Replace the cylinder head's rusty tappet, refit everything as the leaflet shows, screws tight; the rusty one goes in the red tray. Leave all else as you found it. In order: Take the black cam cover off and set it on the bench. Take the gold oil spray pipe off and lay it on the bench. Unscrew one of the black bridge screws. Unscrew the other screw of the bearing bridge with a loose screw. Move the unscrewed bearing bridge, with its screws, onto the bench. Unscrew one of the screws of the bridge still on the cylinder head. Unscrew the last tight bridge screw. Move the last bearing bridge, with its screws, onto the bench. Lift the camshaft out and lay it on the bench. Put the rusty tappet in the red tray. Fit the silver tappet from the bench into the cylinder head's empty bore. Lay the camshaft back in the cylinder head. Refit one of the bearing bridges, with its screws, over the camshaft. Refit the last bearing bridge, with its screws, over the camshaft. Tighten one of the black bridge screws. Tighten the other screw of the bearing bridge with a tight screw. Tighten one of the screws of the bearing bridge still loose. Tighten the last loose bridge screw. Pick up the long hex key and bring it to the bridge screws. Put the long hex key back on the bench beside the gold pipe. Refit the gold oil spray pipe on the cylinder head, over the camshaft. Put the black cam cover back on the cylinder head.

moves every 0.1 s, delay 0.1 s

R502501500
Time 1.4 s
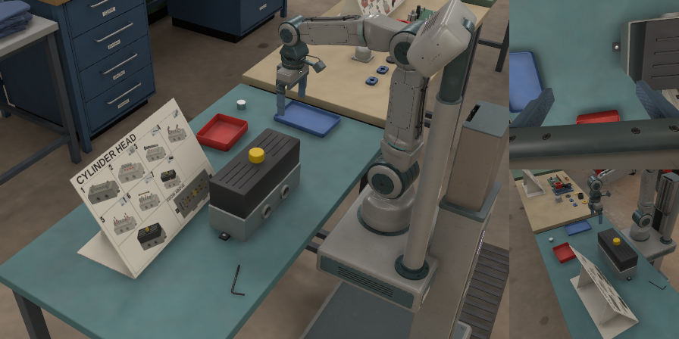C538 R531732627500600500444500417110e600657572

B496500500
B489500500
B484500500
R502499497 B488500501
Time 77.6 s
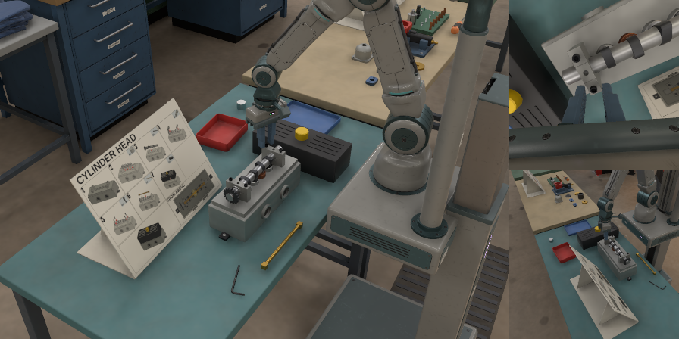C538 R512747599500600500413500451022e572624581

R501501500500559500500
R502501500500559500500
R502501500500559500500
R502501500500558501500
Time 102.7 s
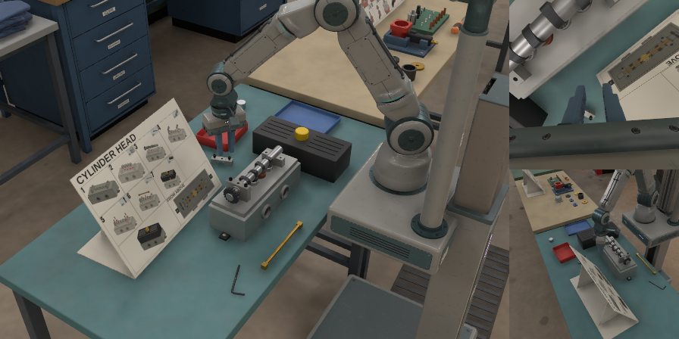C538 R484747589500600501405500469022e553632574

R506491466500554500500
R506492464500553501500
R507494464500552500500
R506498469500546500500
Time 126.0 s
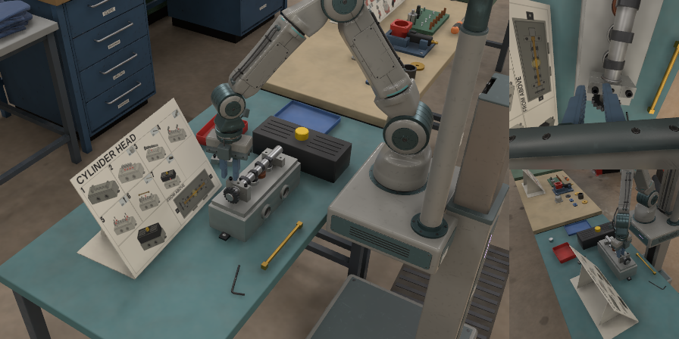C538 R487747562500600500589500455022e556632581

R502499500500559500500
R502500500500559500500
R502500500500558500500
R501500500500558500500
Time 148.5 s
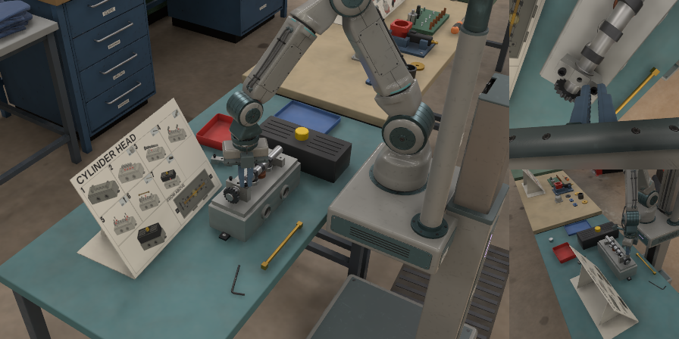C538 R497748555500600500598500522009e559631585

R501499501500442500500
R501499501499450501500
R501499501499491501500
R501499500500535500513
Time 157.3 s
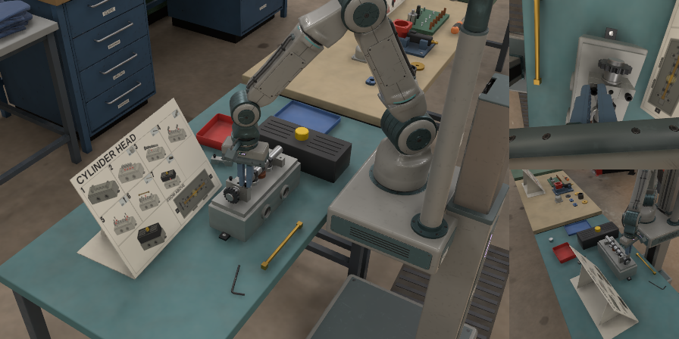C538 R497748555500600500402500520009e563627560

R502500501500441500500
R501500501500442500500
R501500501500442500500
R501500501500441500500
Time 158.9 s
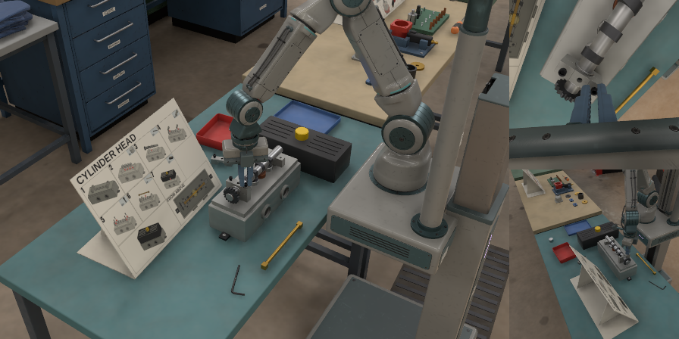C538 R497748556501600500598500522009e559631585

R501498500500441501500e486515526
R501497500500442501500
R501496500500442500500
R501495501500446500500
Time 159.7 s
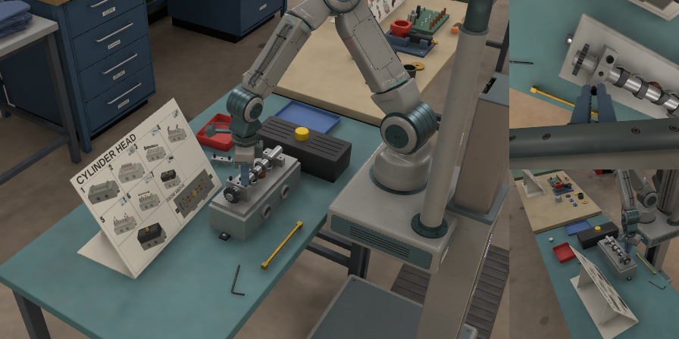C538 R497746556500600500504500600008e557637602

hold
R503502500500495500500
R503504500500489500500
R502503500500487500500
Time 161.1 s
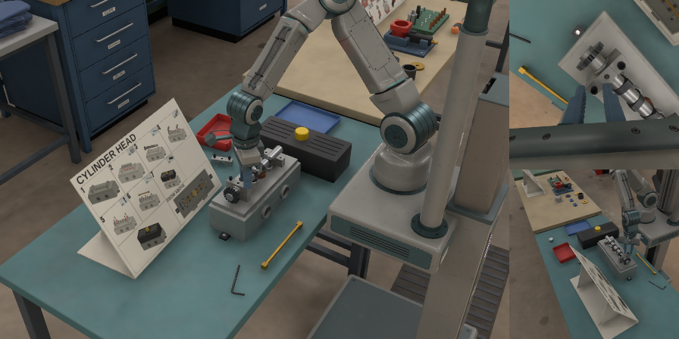C538 R497748555500600500473500596022e555640605

R502491500500515501500
R502491501500526500500
R500493501499536500500
R499493501499544500500
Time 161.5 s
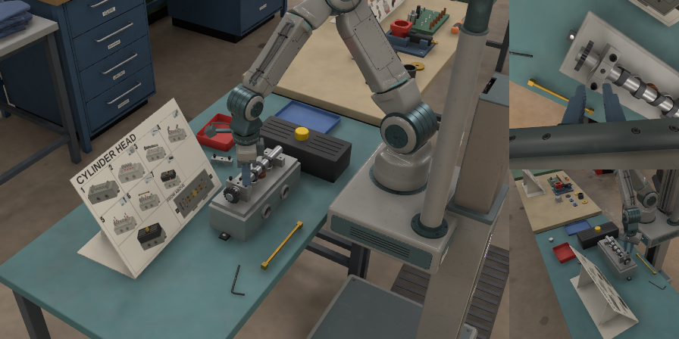C538 R497744555500600500503500600022e557637602

R499493502500550500540
R498493503500552500540
R497494504500552500540
R496495505500553500522
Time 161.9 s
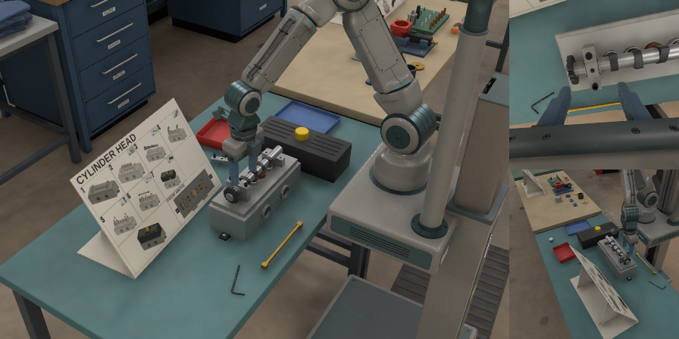C538 R496741556500600500571500571076e561632594

R495497505500553500500
R495500504500552500500
R496503504500550500500
R498505503500544500500
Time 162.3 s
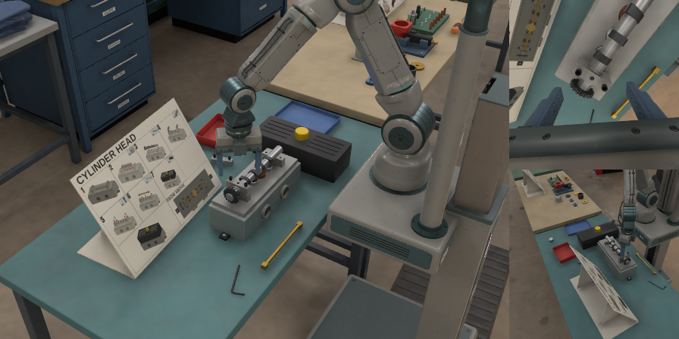C538 R493741558500600500600500499084e562630586

R500505502500537500500
R501504501500528500500
R502503500500521500500
R502502500500511501500
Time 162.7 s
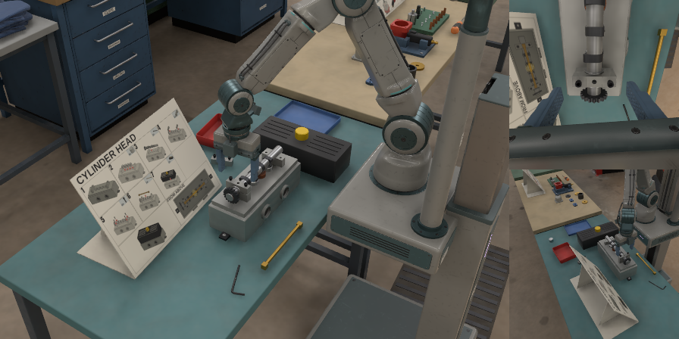C538 R492742559501600500586500450084e561629582

R502501500500503501500
hold
hold
R502507501
R502514501
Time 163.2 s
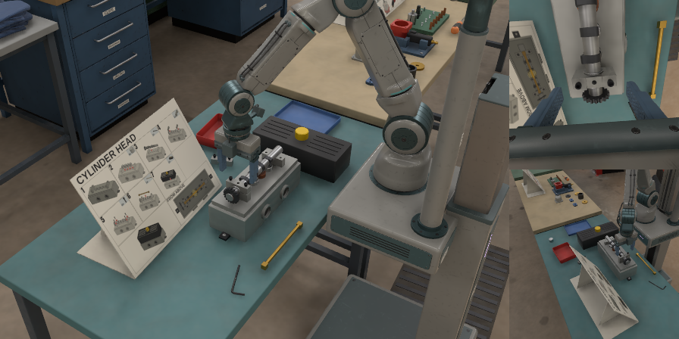C538 R492743559500600500583500444084e561629581

R502518501
R502518500499499500500
R502515500
R501511501500500500500
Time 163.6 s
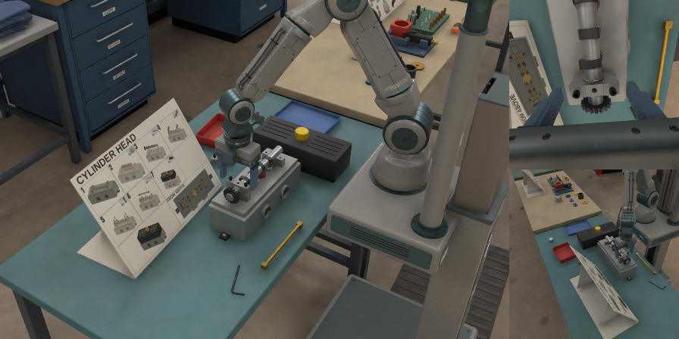C538 R492750559500600500583500445084e557632582

R502505500
R502501500
hold
hold
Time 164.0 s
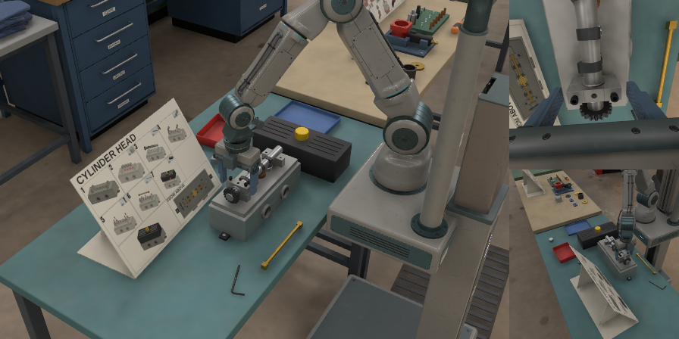C538 R492753559500600500583500445084e555633582

R501501500500500500460
R502500500500500500460
R502500500500500500460
R502500500500500501490
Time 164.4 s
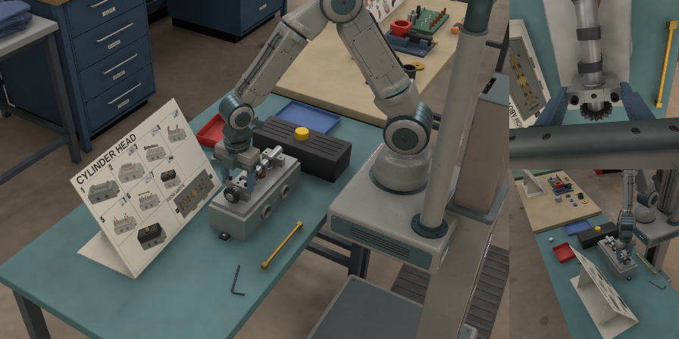C538 R492753559500600500583500445067e555633582

R501500500500500501490
R501500501500500500490
hold
R502500500
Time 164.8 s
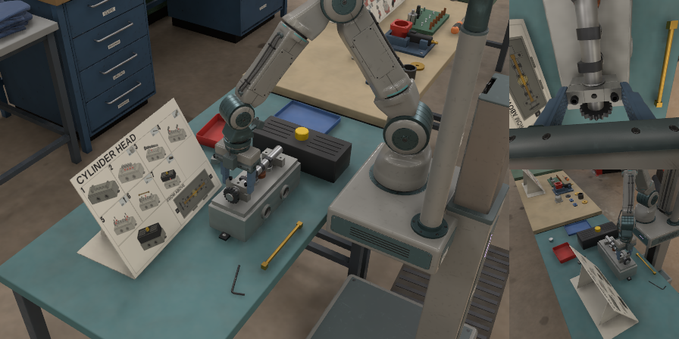C538 R492753559500600500583500445067e555633582

R502500500
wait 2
R502498500
R502496500
R501495501
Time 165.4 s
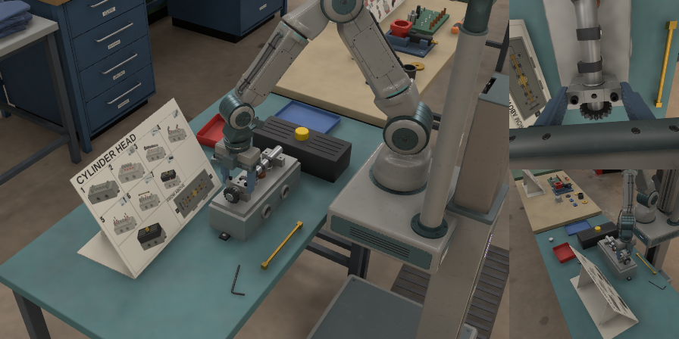C538 R492752559500600500583500445067e555633582

R501495501
hold
hold
R502498500
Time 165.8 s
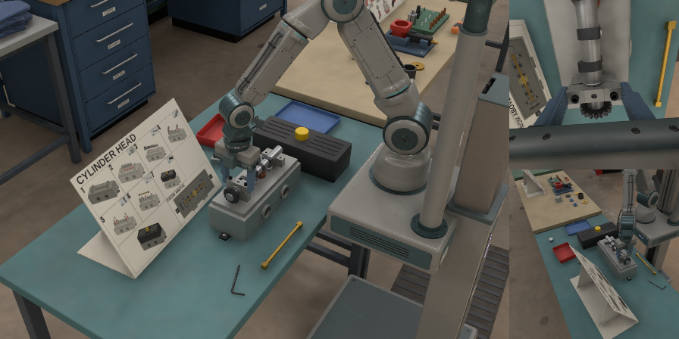C538 R492752559500600500583500445067e555632582

R502502500
R502506500
R502504501
R502502501
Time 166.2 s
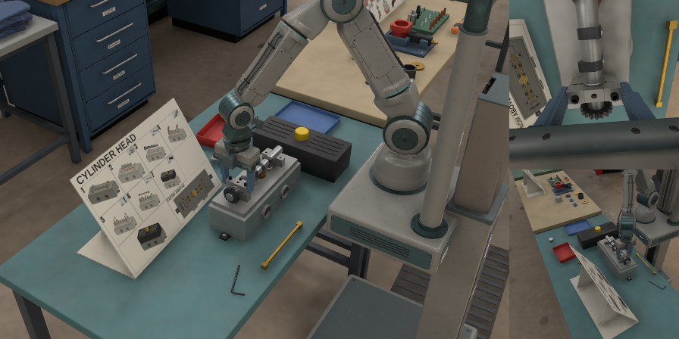C538 R492752559500600500583500445067e555633582

R502501500
hold
hold
R502500500500500500517
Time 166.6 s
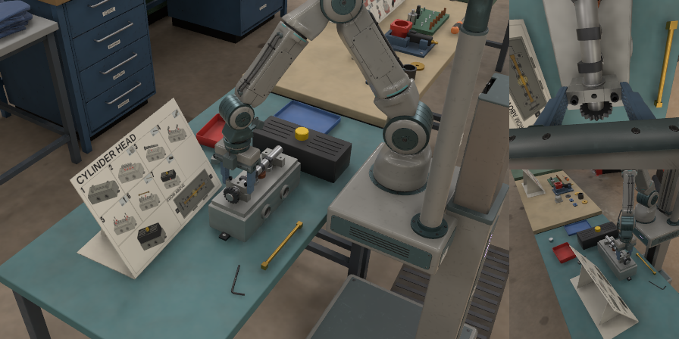C538 R492753559500600500583500445067e555633582

hold
hold
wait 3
R502491501500503500500
R502484501500509500500
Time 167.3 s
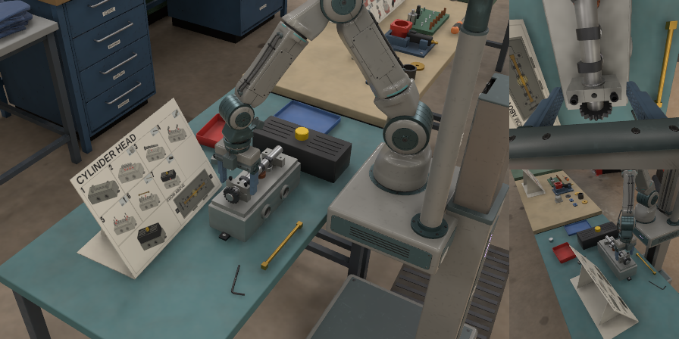C538 R492753559500600500583500445084e555633582

R502486500500522501500
R501492500500535500500
R501494500500545500500
R502494500500550500460
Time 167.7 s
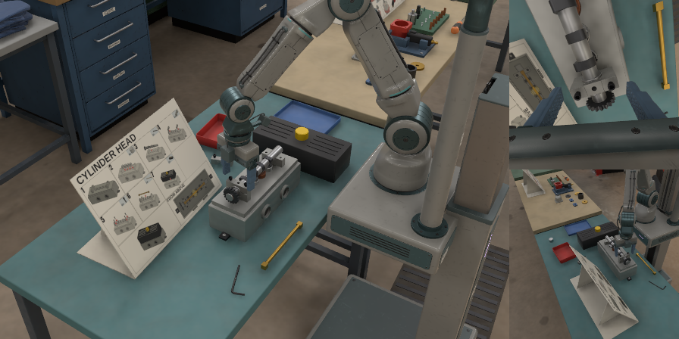C538 R492747559500600500562500421084e558630579

R503493500500553500460
R503493500500554500460
R503493499500554500470
R504493499500554500500
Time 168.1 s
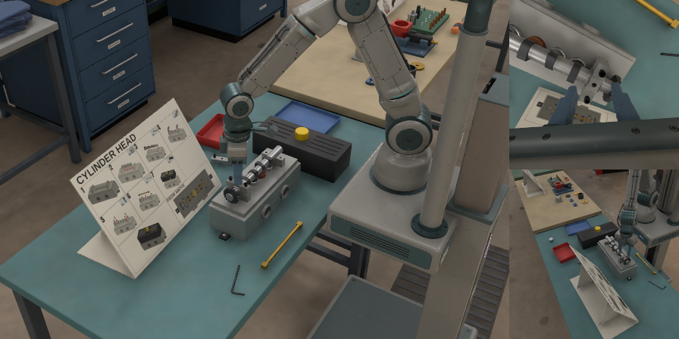C538 R492744559500600500487500401043e561628573

R505494499500554500500
R506495498500554500500
R506497497500554500500
R507499496500554500500
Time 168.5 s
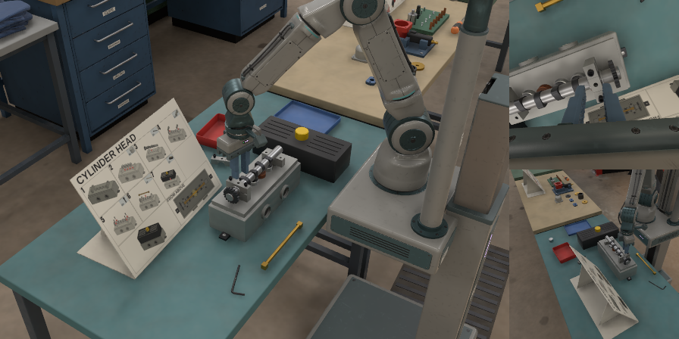C538 R494741558500600500419500442022e564627568

R507501496500554500500
R507502497500554501500
R507504497500553500500
R505505498500551500500
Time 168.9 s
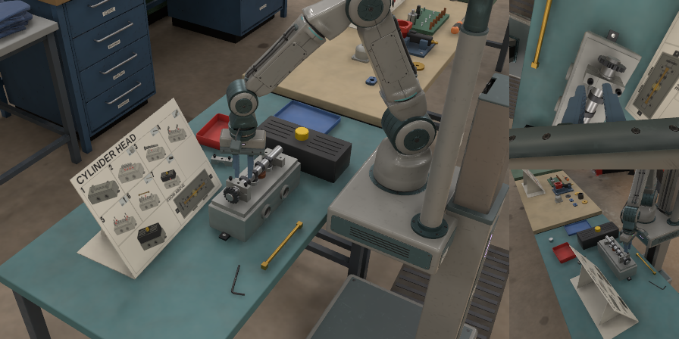C538 R496741556500600500402500520022e566626564

R503506499500546500500
R503506500500540500500
R503504500500532500500
R502503500500523500500
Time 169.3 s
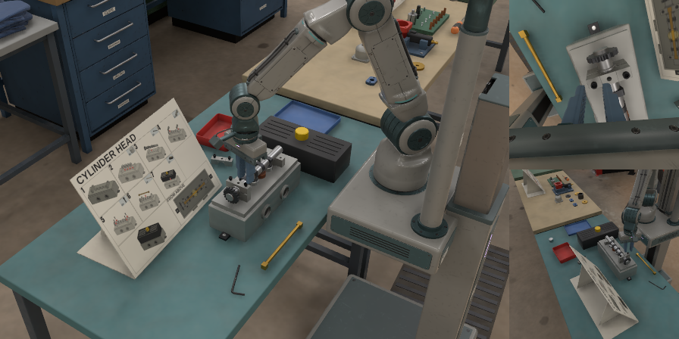C538 R497744556500600499438501579022e566626560

R502502500501512500500
R501501500501504500500
hold
R502501501
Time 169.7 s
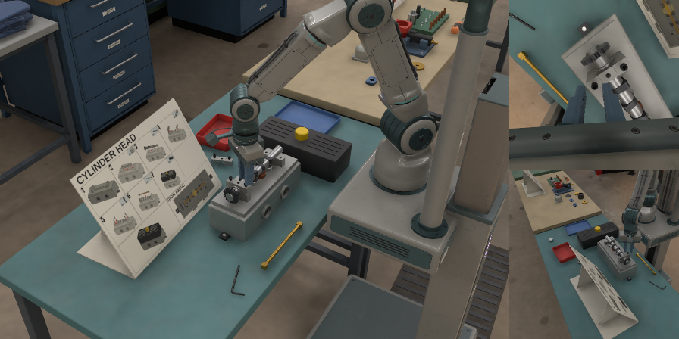C538 R497744555500600500457500590022e566627558

R502501501500500501493
R502503501
R501505501
R501506500
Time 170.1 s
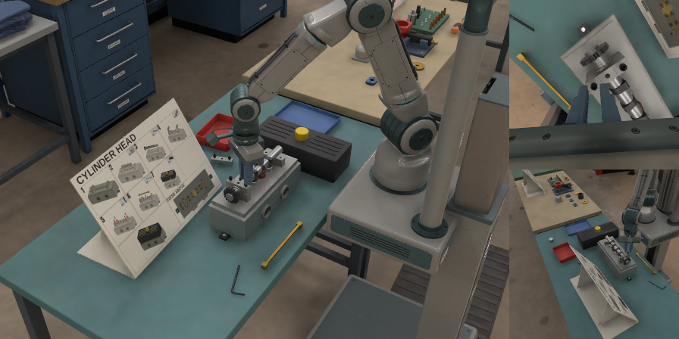C538 R497745556500600500457500590015e566627558

R501505500
R502505500
R502506500
R501506500
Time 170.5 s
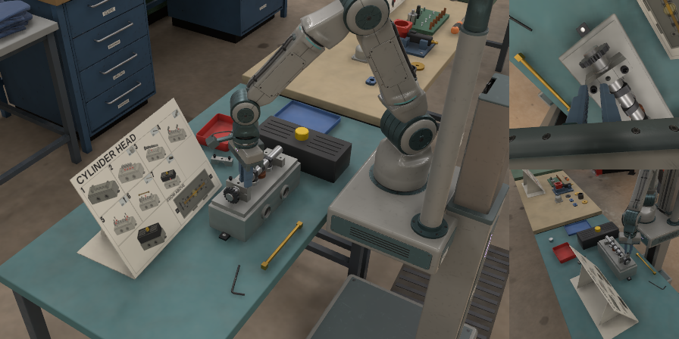C538 R497747556500600500457500590015e564627558

R501506500
R502506501
R502500500
hold
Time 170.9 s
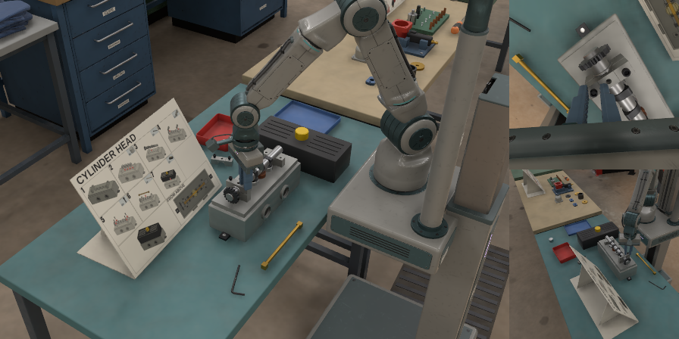C538 R497749556499600500457500590015e563628557

hold
hold
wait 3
R502497501
R502495501500500500507
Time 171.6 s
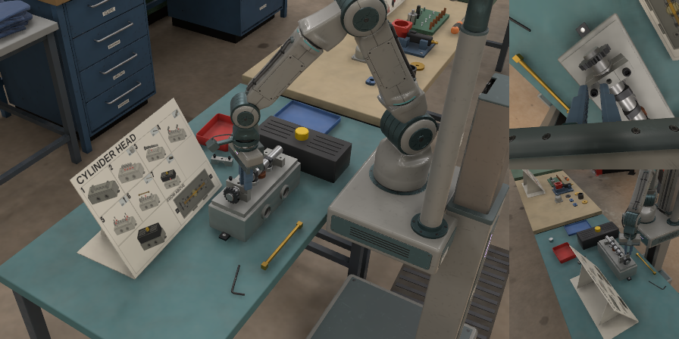C538 R497749556500600500457500590015e563628557

R502496500
R501499500
hold
hold
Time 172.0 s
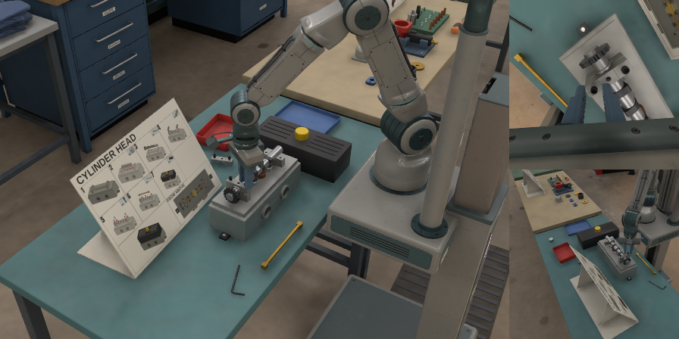C538 R497747556500600500457500590022e564627558

hold
R502500500500475500478
R502500500500450500500
R501500501499442500500
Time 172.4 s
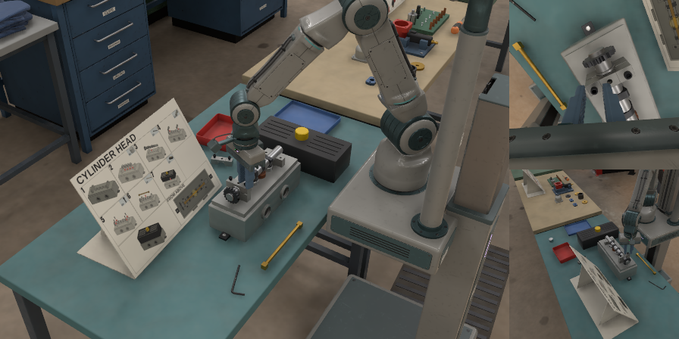C538 R497747556500600500436500576010e564627558

R501500501499441500500
R501500500500441500500
R502500500500442501500
R502499500500442501500
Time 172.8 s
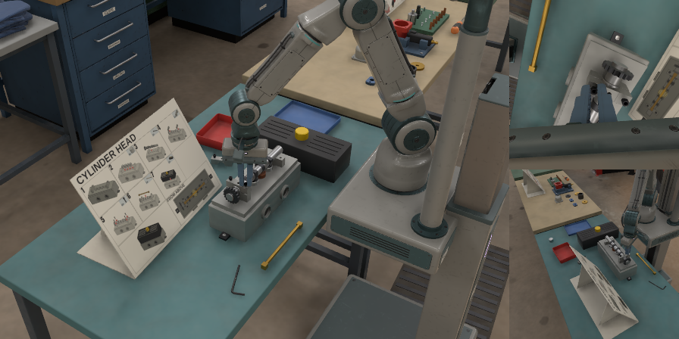C538 R497747556500600500400500498009e563627564

R502498501500441500500
R501498501500441500500
R501498500500445500500
R502499500500466500500
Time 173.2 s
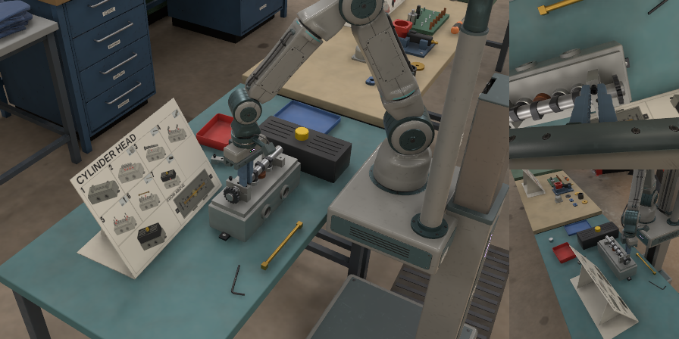C538 R497747556500600500438500422009e563627569

R502500500500488500500
hold
hold
R502502500500495500500
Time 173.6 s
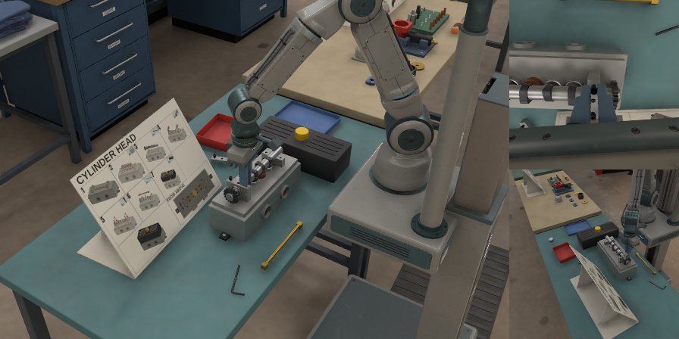C538 R497746556500600500455500411009e563627571

R503504500500489500500
R502503500500486500500
R502502500500486500513
R502501500500487501500
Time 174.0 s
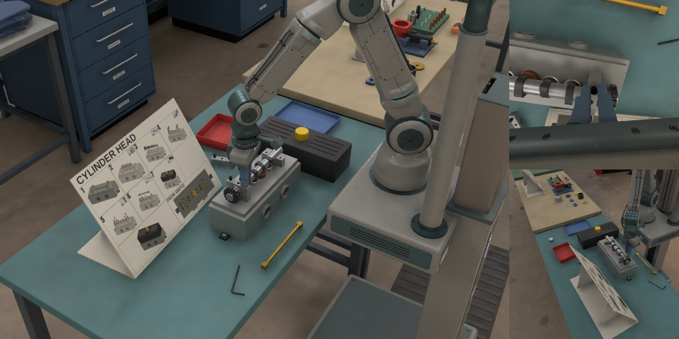C538 R497747555500600500471500404009e562628571

R502500500500488500500
R501500500500492500500
R501500500
hold
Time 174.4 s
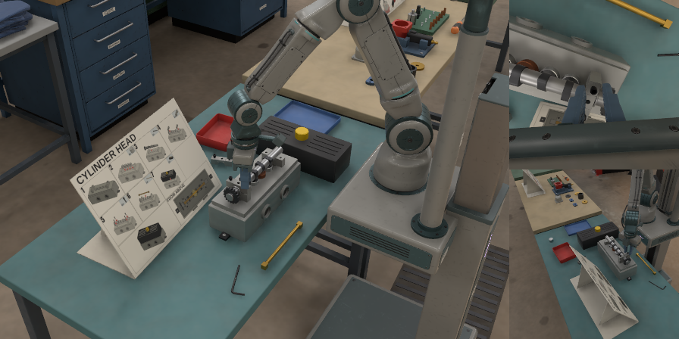C538 R497747555500600500485500401022e562628572

hold
hold
hold
R502495501500494500500
R501489501500486500500
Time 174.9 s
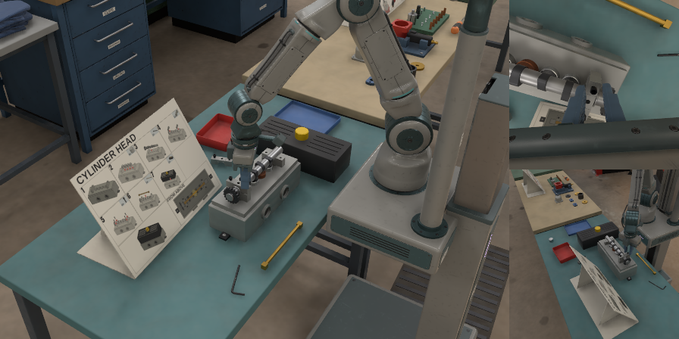C538 R497747555500600500486500401022e562628572

R500487502500475500500
R498488503500466500500
R494490506500460500500
R491492508500456501540
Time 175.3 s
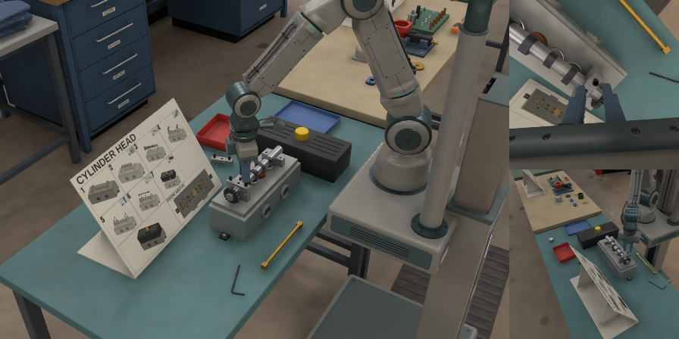C538 R496742556500600500527500404022e564627575

R492499507500459500540
R494504505500466500540
R498506503500474500522
R501506502500481501500
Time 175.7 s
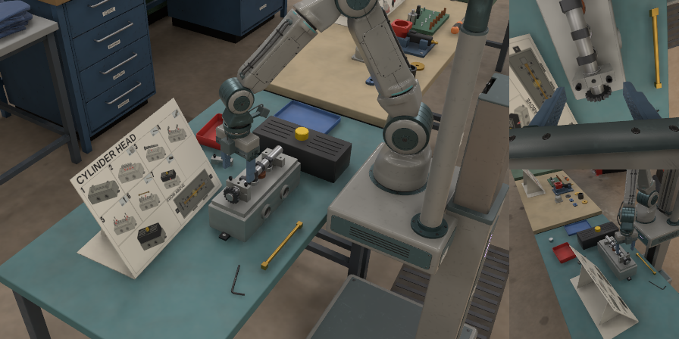C538 R492742559500600500575500434085e562628580

R502504501500490500500
R501501500500497500500
R501500500
hold
